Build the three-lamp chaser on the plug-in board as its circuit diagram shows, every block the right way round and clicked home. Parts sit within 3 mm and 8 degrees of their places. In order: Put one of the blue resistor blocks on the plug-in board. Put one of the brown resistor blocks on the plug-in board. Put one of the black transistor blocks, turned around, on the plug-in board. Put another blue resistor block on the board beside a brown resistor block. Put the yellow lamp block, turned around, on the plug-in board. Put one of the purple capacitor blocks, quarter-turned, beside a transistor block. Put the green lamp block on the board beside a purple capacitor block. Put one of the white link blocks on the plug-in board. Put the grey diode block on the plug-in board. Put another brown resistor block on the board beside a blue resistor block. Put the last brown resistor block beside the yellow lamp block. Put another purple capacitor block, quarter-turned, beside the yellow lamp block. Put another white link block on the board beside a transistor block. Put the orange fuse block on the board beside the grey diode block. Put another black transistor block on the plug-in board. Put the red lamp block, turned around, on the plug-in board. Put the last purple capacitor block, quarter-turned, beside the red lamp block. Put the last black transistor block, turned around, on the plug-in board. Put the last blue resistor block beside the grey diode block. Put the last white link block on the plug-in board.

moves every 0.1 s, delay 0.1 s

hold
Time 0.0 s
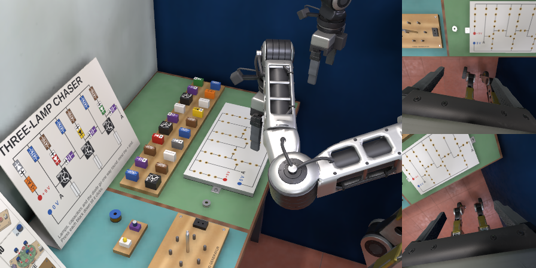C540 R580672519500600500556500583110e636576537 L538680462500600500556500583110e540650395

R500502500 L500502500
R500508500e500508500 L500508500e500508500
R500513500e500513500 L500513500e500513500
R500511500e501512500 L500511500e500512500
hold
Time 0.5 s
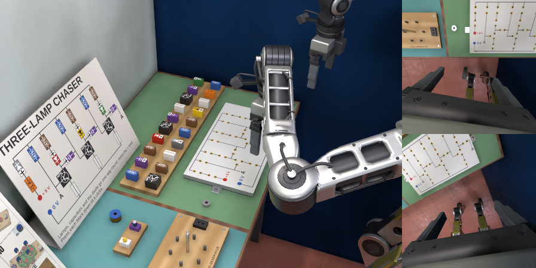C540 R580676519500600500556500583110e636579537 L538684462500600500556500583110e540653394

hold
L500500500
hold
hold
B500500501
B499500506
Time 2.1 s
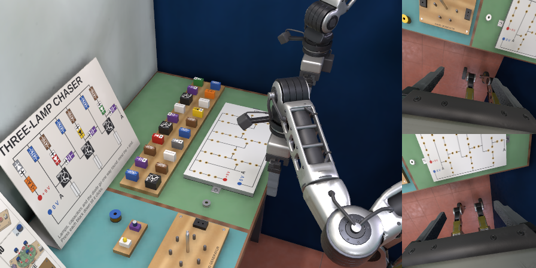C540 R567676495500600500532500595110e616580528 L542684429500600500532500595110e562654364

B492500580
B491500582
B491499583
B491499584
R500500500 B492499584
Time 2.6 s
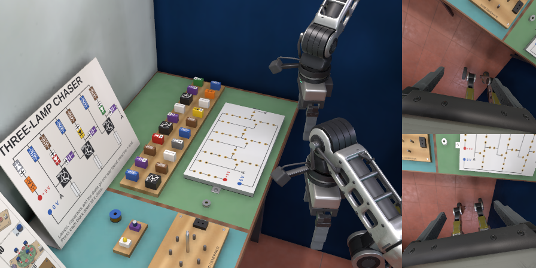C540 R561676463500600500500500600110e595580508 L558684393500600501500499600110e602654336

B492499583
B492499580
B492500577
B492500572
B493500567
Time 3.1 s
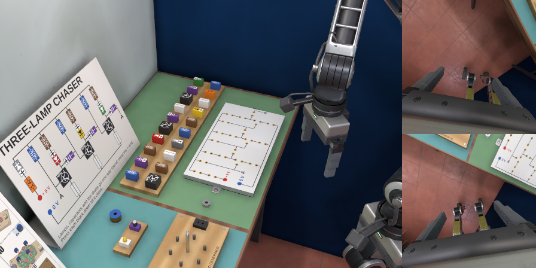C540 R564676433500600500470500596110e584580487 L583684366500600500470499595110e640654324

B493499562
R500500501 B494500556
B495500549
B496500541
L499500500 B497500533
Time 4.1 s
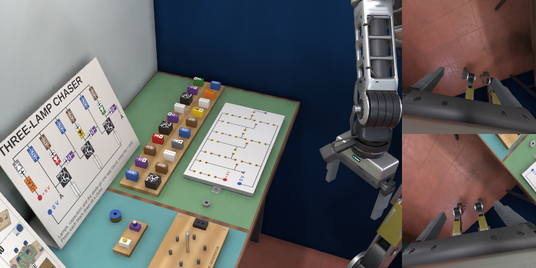C540 R575676409500600500446500584110e579580468 L611684349500600500446500584110e673654323

B526499472
L498501499 B536498460
R498501501 L498501500 B545498450
B553498442
B560497434
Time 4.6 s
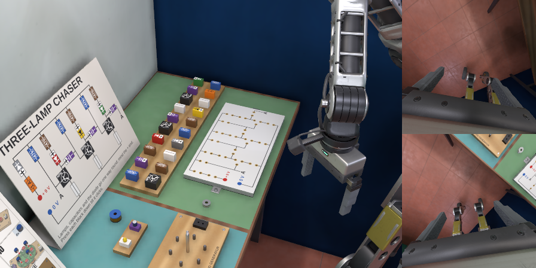C540 R555676414500600500457500591110e566580472 L583684349500600500457500590110e636654315

L498500500 B564496429
B567495425
B568495424
B568495424
B565495427
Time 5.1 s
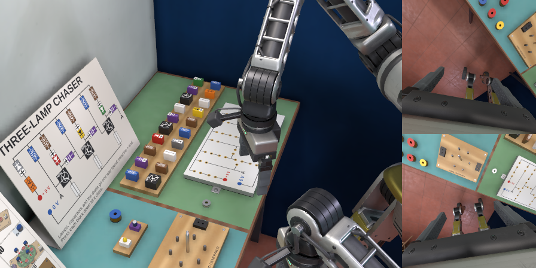C540 R519676430500600500483500599110e544580484 L527684361500600500483500599110e568654314

B561496431
B555497438
L501500500 B548497446
B540498456
B530499467
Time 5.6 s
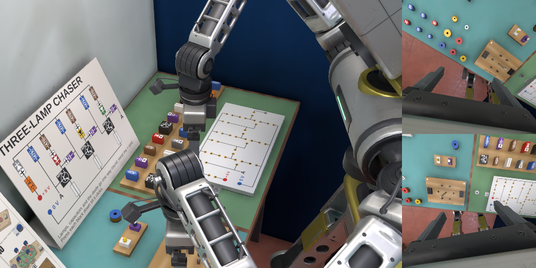C540 R492676452500600500506500600110e530580498 L484684383500600500506500600110e517654326

L502499499 B519500478
L502499498
R501499499
hold
R500500499
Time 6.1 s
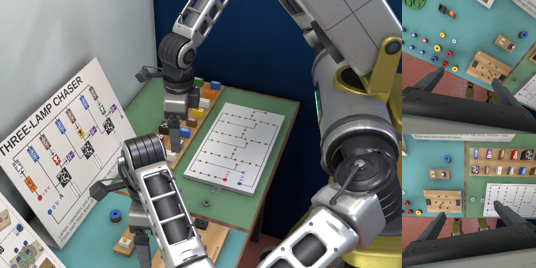C540 R487676458500600500512500599110e528580500 L476684388500600500512500599110e509654329

hold
hold
hold
R500498500 L500498500
R500493500e500492500 L500493500e500492500
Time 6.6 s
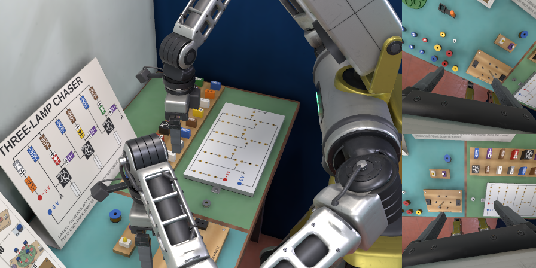C540 R487676457500600500512500599110e528580500 L476684388500600500512500599110e508654329

R500486500e500485500 L500486500e500486500
R500484500e499484500 L500484500e500484500
R500490500e499490500 L500490500e500489500
hold
hold
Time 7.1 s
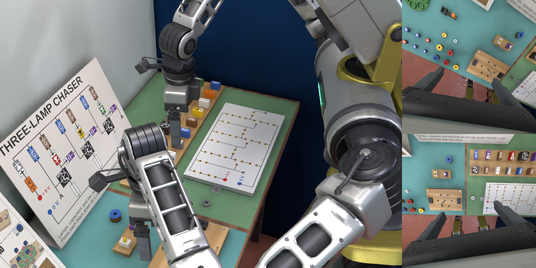C540 R487670457500600500512500599110e528574500 L476678388500600500512500599110e508648329

hold
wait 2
R501500499
R503502498499499499500
R505504495499497498500e495506504
R508506492498495496500e492510507
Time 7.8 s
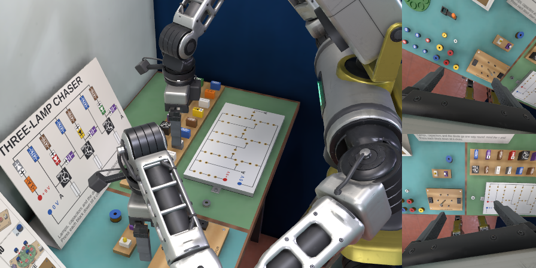C540 R488671457501600499511501599110e527575501 L476678388500600500512500599110e508648329

R510508489497494495500e489514509
R512509488496494495500e488517512
R514509487495493495500e487520514
R516508485494491494500e486524516
R516507484493491494500e486528518
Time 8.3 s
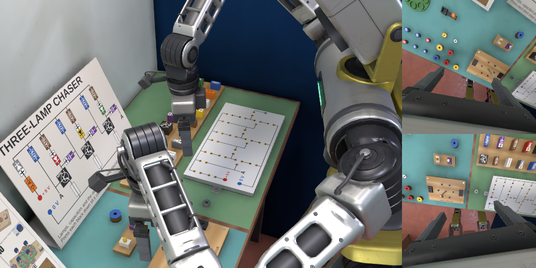C540 R493675451509599494501506600110e522582505 L476678388500600500512500599110e508648329

R516507485492491494500e487532519
R515506487492492495500e488536521
R512504488491493496500e490539522
R509502491490494497500e493542523
R506502494490495498500e496544523
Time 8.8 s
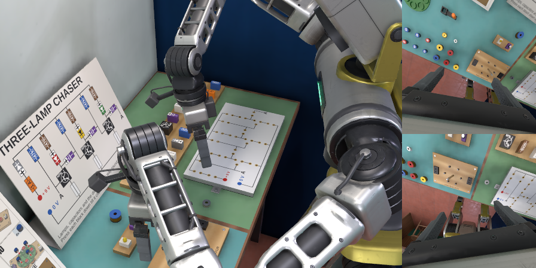C540 R501678443520596480485523596110e515604518 L476678388500600500512500599110e508648329

R502502499490497499500e500546523
R498502503491499500500e505548525
R495503509492501501500e509548523
R492505515494503502500e514545523 Le500500500
R490507521495506502500e519542523
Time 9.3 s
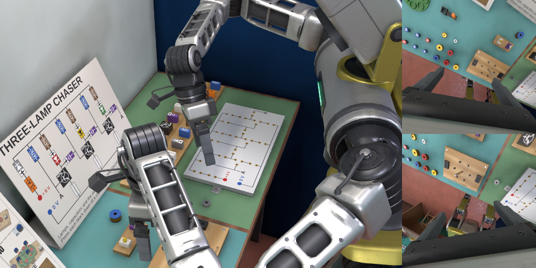C540 R501679445521592466483538591110e519629531 L476678388500600500512500599110e508648329

R488510527497508503500e523541522
R487513533499509503500e526536521
R488515538501511503500e528533518
R490516543503512502500e531529518
R493517547506512502500e532524517
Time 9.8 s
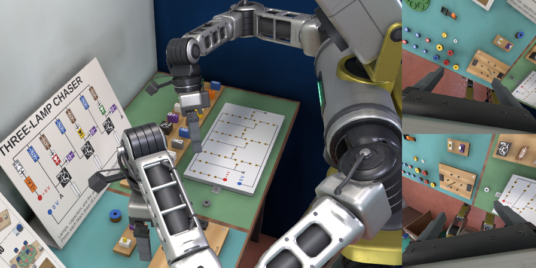C540 R495685462510591461496540592110e534647541 L476678388500600500512500599110e508648329

R496517550508512502500e532519515
R499516551509512501500e532515514
R502515552510512501500e531511513
R505513551511512500500e529509511
R507511549511511500500e527505510
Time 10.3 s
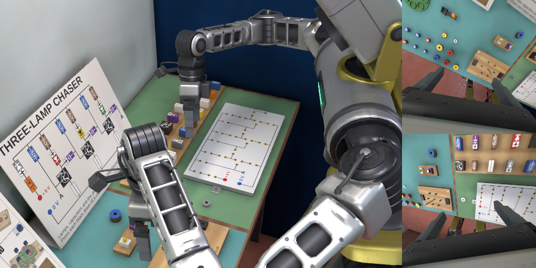C540 R494694489500597474516526595110e551655548 L476678388500600500512500599110e508648329

R508509546510509499500e524501509
R509507542510508499500e521499507
R509504537510507499500e518499506
R509503531509506499500e515498505
R507502526508505499500e512498504
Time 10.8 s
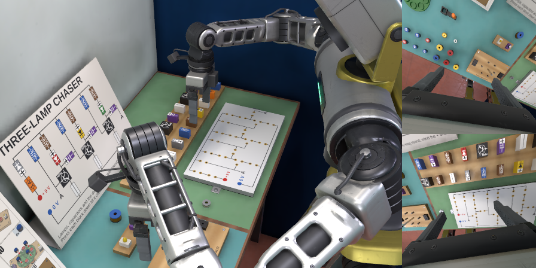C540 R499697511499600492531508595110e562655552 L476678388500600500512500599110e508649329

R506501520506504499500e509498503
R505500514504503500500e507499502
R503500508
R501500504501500500500
hold
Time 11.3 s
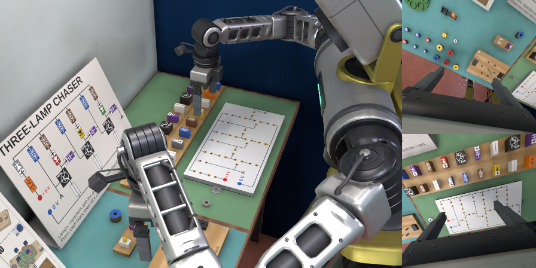C540 R502698519500600499536501593110e565654553 L476678388500600500512500599110e508649329

hold
R500500499
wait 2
R484508506500500500460
R469517511500500500460
R464531513500500500460
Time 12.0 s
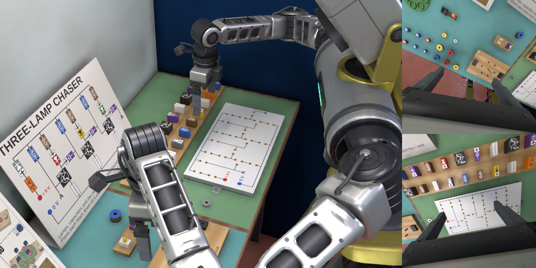C540 R498700521500600500536500593084e561657551 L476678388500600500512500599110e508648329

R468542511500500500460
R481546507
R493544502
R499534500
R500521500
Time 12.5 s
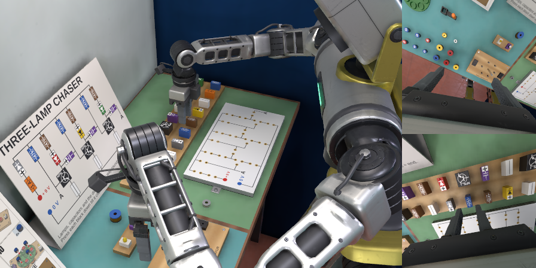C540 R487719525501600499536501593030e556665546 L476678388500600500512500599110e508648329

R500510501
hold
hold
hold
R500509500
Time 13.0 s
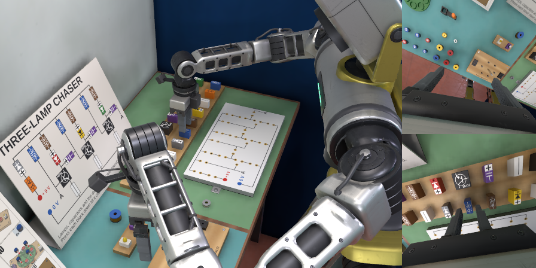C540 R487725525500600500536500593030e557666545 L476678388500600500512500599110e508649329

R500518500
R500518500
R500511500
hold
R500502500
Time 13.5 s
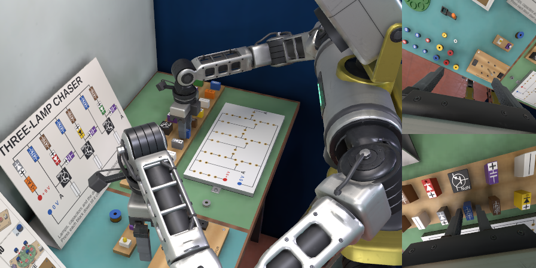C540 R487731525500600500536500593030e557669543 L476678388500600500512500599110e508649329

hold
R500500500501500500470
hold
R500500500500500500500
R500500500
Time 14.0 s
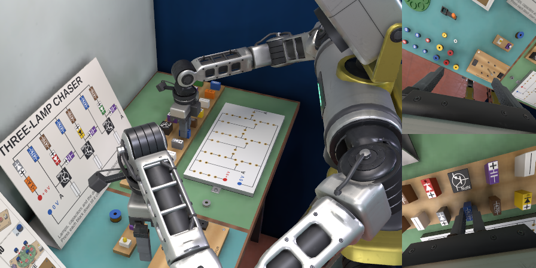C540 R487732525500600500536500593015e557669543 L476678388500600500512500599110e508649329

hold
hold
R500493500
R500486500
R499479500
R501476499
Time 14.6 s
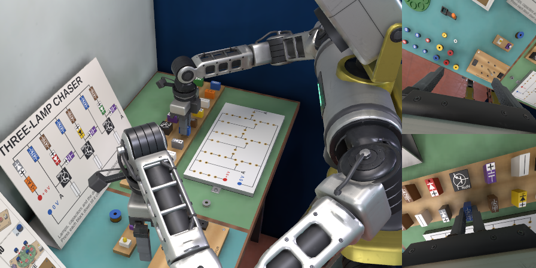C540 R487726525500600500536500593015e557667544 L476678388500600500512500599110e508649329

R511477498
R523482495
R540490491
R551497488
R545505489
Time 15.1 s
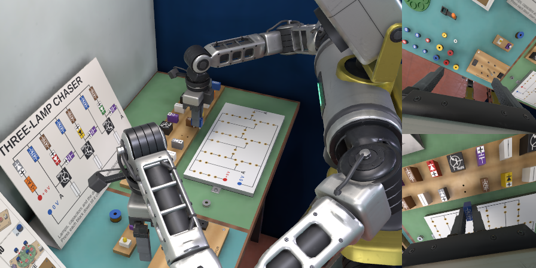C540 R500719522500600500536500593015e564662549 L476678388500600500512500599110e508649329

R530510492
R514517496
R504520499
R500514500
hold
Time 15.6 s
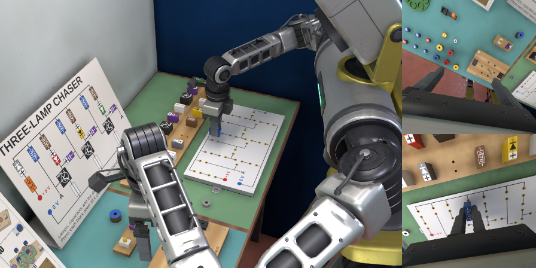C540 R510726519500600500536500593015e573659552 L476678388500600500512500599110e508649329

hold
R500500500
hold
R500503501
R500506501
R500509500
R500510500
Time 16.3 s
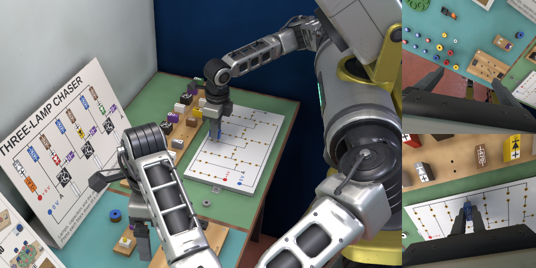C540 R510727519500600500536500593015e573659552 L476678388500600500512500599110e508649329

R500511500
R500510500
R500507500
hold
R500503500
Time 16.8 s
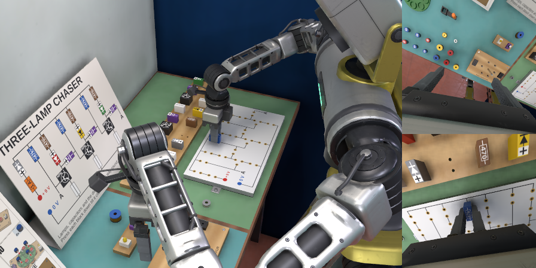C540 R510731519500600500536500593015e573661551 L476678388500600501512500599110e508648329

R500500500
R500499500
hold
hold
R499499500500500500515
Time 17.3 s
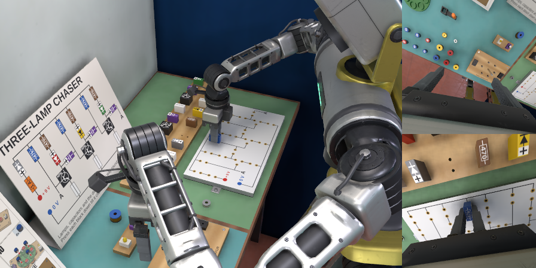C540 R510731519500600500536500593015e573661551 L476678388500600500512500599110e508649329

hold
hold
hold
R501494500
R501484500
R497480503
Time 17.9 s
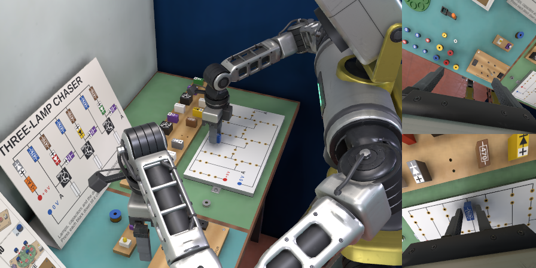C540 R510730519500600500536500593030e573661551 L476678388500600500512500599110e508648329

R491485508
R483493517
R475498525
R470500531
R469500532
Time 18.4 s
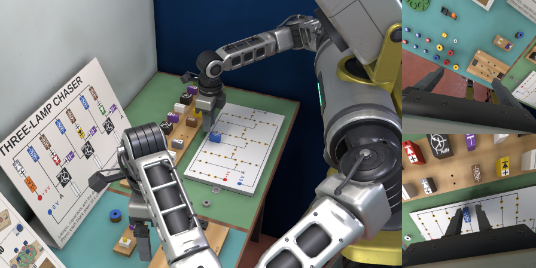C540 R504724526500600500536500593030e570659552 L476678388500600500512500599110e508649329

R474501526
R482503518
R490503510
R496502505
hold
